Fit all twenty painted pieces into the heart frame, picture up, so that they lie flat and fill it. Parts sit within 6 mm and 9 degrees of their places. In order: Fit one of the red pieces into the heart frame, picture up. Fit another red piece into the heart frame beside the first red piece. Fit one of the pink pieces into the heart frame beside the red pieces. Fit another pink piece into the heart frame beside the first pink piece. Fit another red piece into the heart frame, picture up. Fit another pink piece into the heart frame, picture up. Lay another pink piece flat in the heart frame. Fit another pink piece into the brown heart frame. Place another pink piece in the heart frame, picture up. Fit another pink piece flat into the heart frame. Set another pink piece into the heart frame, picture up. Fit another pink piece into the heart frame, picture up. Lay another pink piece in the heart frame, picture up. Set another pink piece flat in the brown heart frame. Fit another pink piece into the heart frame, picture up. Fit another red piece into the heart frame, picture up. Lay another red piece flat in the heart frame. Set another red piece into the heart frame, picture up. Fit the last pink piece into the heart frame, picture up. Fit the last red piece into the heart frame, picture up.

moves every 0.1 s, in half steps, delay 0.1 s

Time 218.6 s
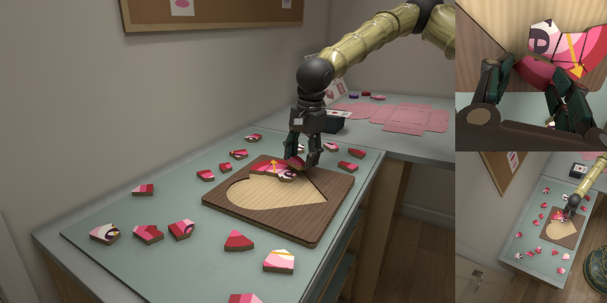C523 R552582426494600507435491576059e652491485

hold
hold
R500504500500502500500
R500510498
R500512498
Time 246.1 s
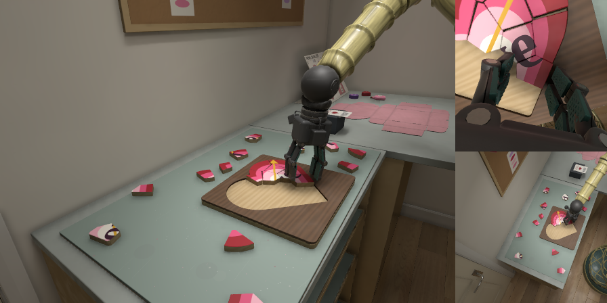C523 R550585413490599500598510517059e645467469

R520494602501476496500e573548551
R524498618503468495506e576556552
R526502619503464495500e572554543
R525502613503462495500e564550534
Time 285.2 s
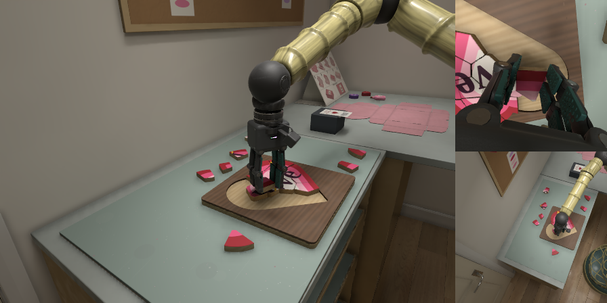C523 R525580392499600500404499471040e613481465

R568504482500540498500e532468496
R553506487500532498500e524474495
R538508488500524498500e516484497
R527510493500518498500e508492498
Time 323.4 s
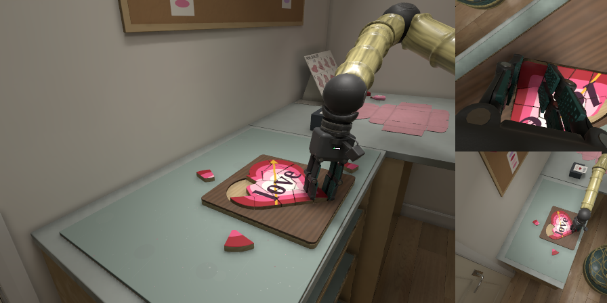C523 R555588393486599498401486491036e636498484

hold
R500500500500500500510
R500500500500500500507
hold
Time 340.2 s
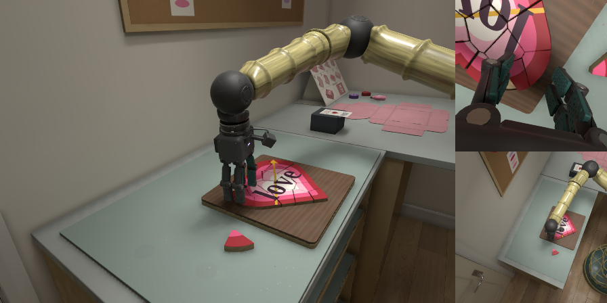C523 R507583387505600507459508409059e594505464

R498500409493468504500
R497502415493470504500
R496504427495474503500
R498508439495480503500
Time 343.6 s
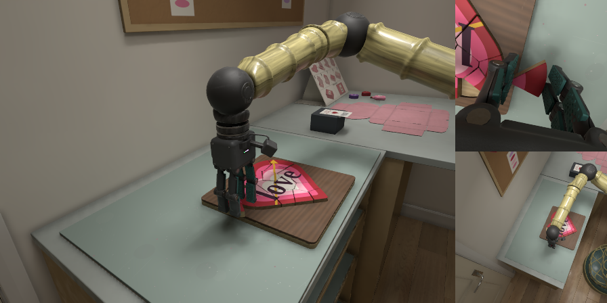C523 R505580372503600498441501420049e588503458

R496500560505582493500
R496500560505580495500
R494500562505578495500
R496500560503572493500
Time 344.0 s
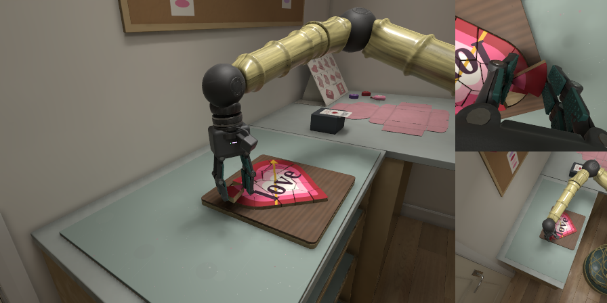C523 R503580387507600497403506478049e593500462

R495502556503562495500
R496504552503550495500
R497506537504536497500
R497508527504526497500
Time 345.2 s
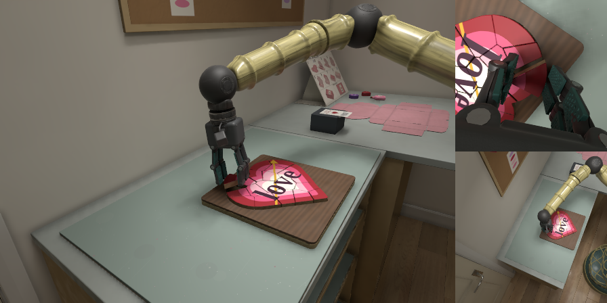C523 R502583404510599496409511539049e598498465

R500508498
R502510500
R506510499
R506508499
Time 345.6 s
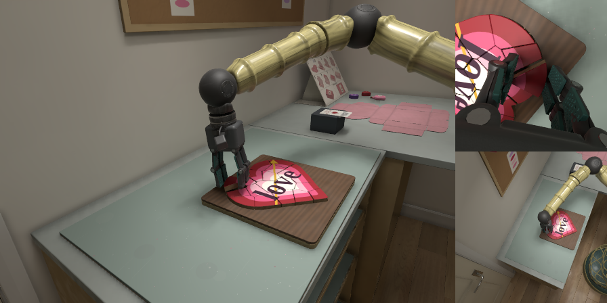C523 R502585404511599496409511539049e598499464

R505508497
R504508497
R500508500
R500506500
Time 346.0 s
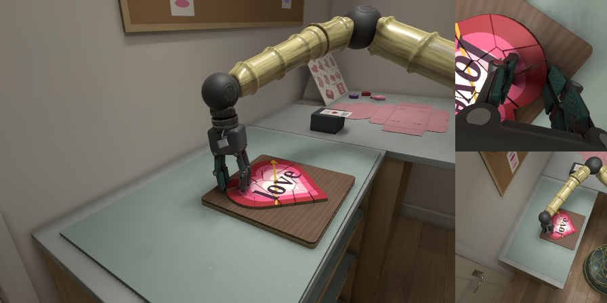C523 R503587403511599496409511539049e598499465

R500506500
hold
hold
hold
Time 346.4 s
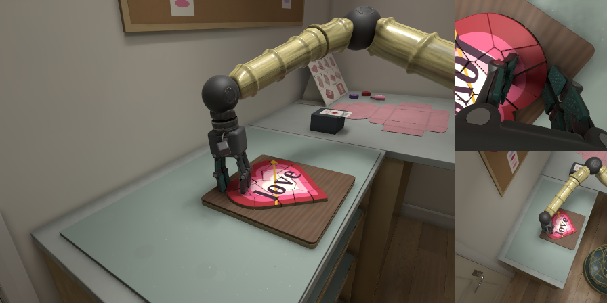C523 R503588403511599496409511539049e598500465

R500500500500500500510
R500500498500500500508
hold
hold
R500494500
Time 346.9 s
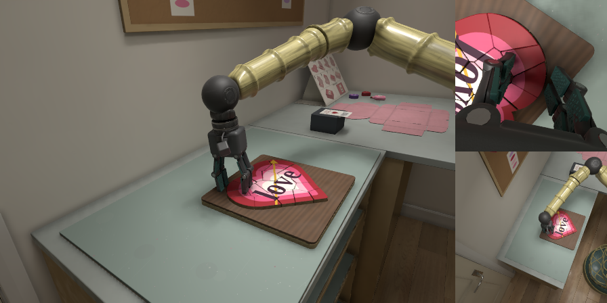C523 R503588403511599496409511539057e598500465

R500484500
R504464499
R507442496500500502500
R521420494501500506540
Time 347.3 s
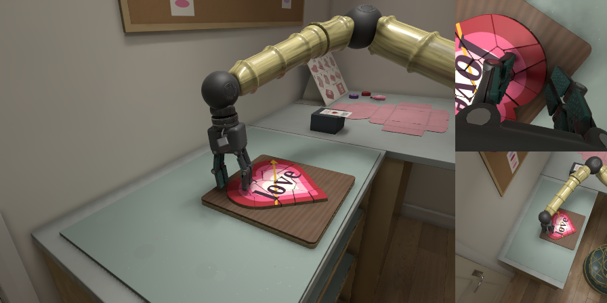C523 R504584403511599496409511539057e599498465

R540404488504500507540
R558400482504500507540
R573402477504500507530
R581414476501500506500
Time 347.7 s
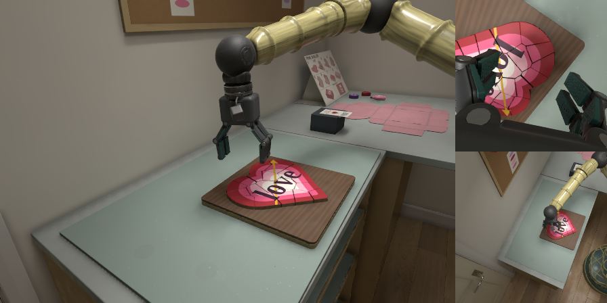C523 R512565401505600498408505539102e609487466

R579428478501500506500
R566444481
R550462484500500500500
R531480490
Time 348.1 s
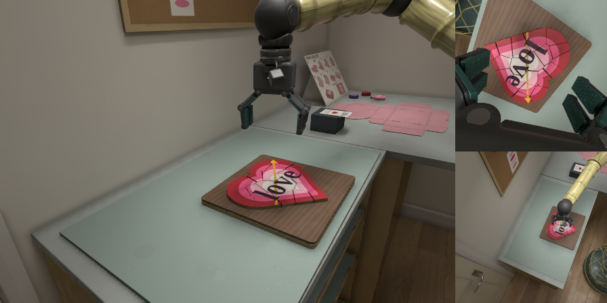C523 R528548396500600500408500539112e624478469

R511492496
hold
hold
hold
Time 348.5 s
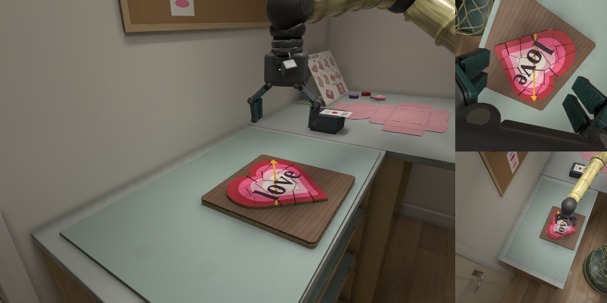C523 R532545395500600500408500539112e627476469

hold
hold
hold
hold
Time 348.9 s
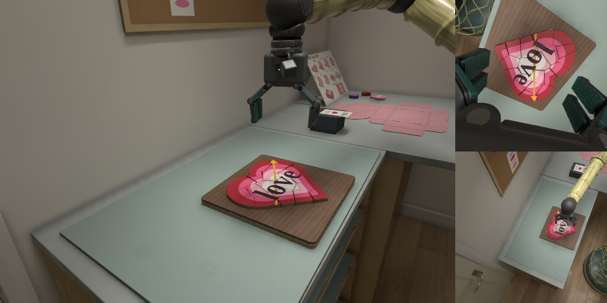C523 R532546395500600500408500539112e627476469

hold
hold
hold
hold
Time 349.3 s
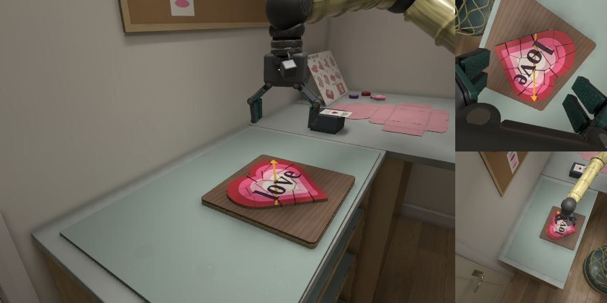C523 R532546395500600500408500539112e627476469

done
